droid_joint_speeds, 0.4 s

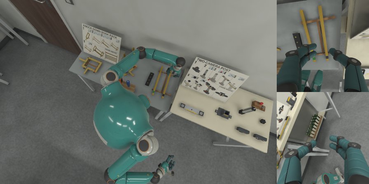R joints -54 6 35 127 -87 38 -110, 120 -469 74, 81 -6 -58, -46 -69 -56, 34, tips 0 -26 145, 12 25 146, -12 25 146. L joints 88 35 -62 78 -103 98 -8, 538 86 198, 2 7 -100, 39 -92 -6, 33, tips 0 26 145, 12 -24 147, -12 -24 147. Torso joints 465. Base. Camera -28 -186 1295, 20 27 -94, 82 -58 1

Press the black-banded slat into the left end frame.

[0.00, 0.00, 0.00, 0.00, 0.00, 0.00, 0.00, 0.73, 0.000, 0.000, 0.000, 0.000, 0.000, 0.000, 0.000, 0.000, 0.000, -0.33, -0.14, -0.09, 0.12, -0.19, -0.31, 0.58, 0.73, 0.000, 0.000, 0.000, 0.000, 0.000, 0.000, 0.000, 0.000, 0.000, 0.000, 0.000, 0.000, 0.000]
